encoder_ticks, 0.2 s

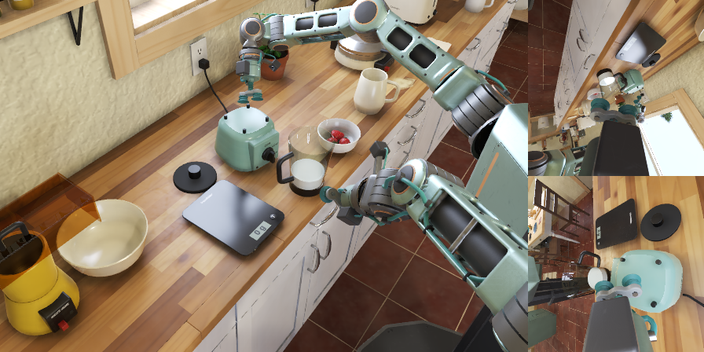R joints 124 61 12 56 -34 -86 -51, 541 -544 186, 12 77 -63, 74 -49 -46, 40. L joints 126 18 75 121 33 0 84, 427 -95 253, 22 -65 -73, 81 -30 51, 40. Torso joints 722. Camera 670 492 908, -12 -71 -69, -99 14 2
3456,2738,2185,2680,1666,1065,1471,40,3478,2250,2896,3429,2427,2047,2998,40,722

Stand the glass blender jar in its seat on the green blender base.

3397,2796,2326,2678,1737,1030,1488,40,3413,2248,2877,3450,2361,2146,2905,40,722
